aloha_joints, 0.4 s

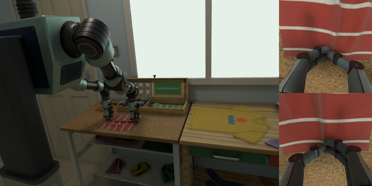R joints 42 -13 29 -11 -71 12, 591 -101 16, 1 -1 -100, 100 1 1, 1, tips 0 -10 143, 12 8 144, -12 10 146. L joints 46 -12 22 -9 -69 12, 595 104 16, 0 0 -100, -100 0 0, 0, tips 0 12 143, 12 1 145, -12 -7 145. Torso joints 839. Base. Camera -502 -644 599, 87 39 -30, 37 -92 -10
[0.799, -0.216, 0.392, -0.161, -1.203, 0.214, 0.00, 0.000, 0.012, 0.143, 0.012, 0.001, 0.145, -0.012, -0.007, 0.145, 0.733, -0.227, 0.509, -0.186, -1.244, 0.206, 0.01, 0.000, -0.010, 0.143, 0.012, 0.008, 0.144, -0.012, 0.010, 0.146, 0.839, 0.000, 0.000, 0.000]

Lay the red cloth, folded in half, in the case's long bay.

[0.794, -0.216, 0.392, -0.164, -1.205, 0.214, 0.00, 0.000, -0.008, 0.134, 0.012, 0.019, 0.135, -0.012, 0.008, 0.138, 0.727, -0.226, 0.508, -0.180, -1.250, 0.206, 0.00, 0.000, 0.008, 0.134, 0.012, -0.007, 0.138, -0.012, -0.011, 0.137, 0.839, 0.000, 0.000, 0.000]
